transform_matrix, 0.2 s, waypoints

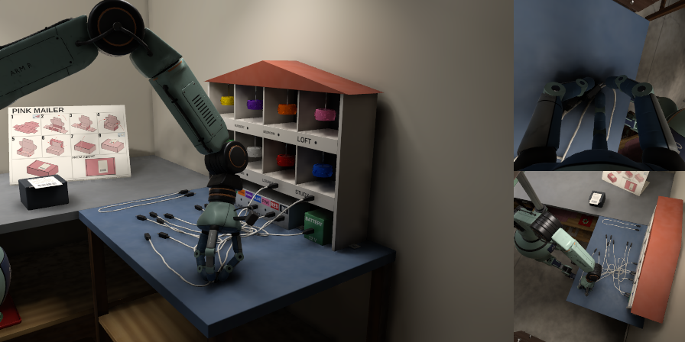R 425 -238 18, -35 -35 -87, -92 33 24, 21, tips 0 -17 146, 16 10 147, -15 10 146. Base. Camera -17 -975 454, 58 78 -24, 80 -59 1
matrix: -0.201 -0.915 -0.349 0.425 -0.877 0.327 -0.351 -0.238 0.435 0.236 -0.869 0.018; gripper: 0.021; thumb: 0.000 -0.017 0.146; index: 0.016 0.010 0.147; middle: -0.015 0.010 0.146
base: 0.000 0.000 0.000

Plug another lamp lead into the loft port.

matrix: -0.198 -0.914 -0.354 0.424 -0.879 0.326 -0.349 -0.238 0.435 0.242 -0.867 0.015; gripper: 0.013; thumb: 0.000 -0.010 0.147; index: 0.013 0.008 0.147; middle: -0.007 0.004 0.146
